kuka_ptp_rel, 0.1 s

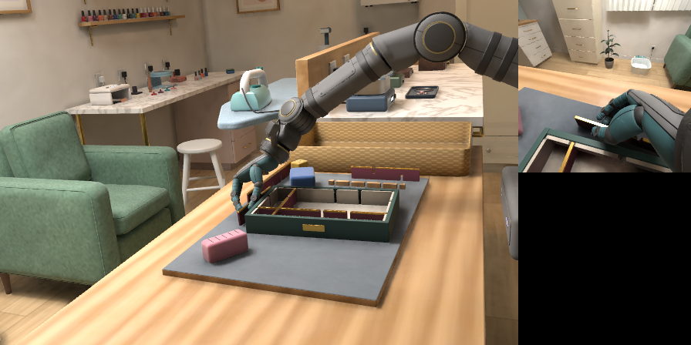R joints 2 57 4 66 47 34 -9, 658 128 37, -12 66 -74, 96 -12 -26, 12, tips 13 27 105, 18 51 105, 4 52 105. Torso joints 524. Base. Camera 253 1054 409, 36 -89 -29, -93 -35 -8

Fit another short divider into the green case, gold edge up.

GRIP(12.4)
